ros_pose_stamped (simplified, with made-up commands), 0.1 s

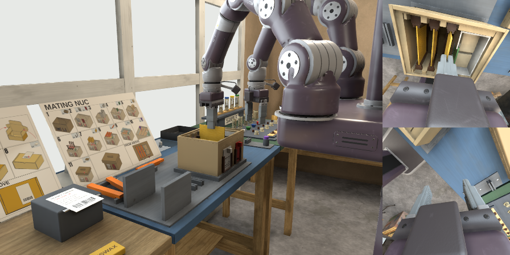R 370 -235 156, 0 0 -100, 90 -43 0, 70. L 445 -29 158, 0 0 -100, 7 -100 0, 2. Base. Camera -121 855 379, 58 -78 -21, -80 -60 -1
right_pose: {position: {x: 0.3702, y: -0.2350, z: 0.1558}, orientation: {x: -0.846, y: -0.533, z: 0.001, w: 0.001}}
right_gripper: {position: 0.0703}
left_pose: {position: {x: 0.4453, y: -0.0290, z: 0.1582}, orientation: {x: -0.999, y: -0.035, z: 0.001, w: 0.002}}
left_gripper: {position: 0.0020}
base: {forward: 0.0000, left: 0.0000, turn_left: 0.000}

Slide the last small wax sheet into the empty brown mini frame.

right_pose: {position: {x: 0.3702, y: -0.2350, z: 0.1557}, orientation: {x: -0.846, y: -0.533, z: 0.002, w: 0.001}}
left_pose: {position: {x: 0.4451, y: -0.0283, z: 0.1303}, orientation: {x: -0.999, y: -0.035, z: -0.001, w: 0.001}}
left_gripper: {position: 0.0000}
base: {forward: 0.0000, left: 0.0000, turn_left: -0.001}
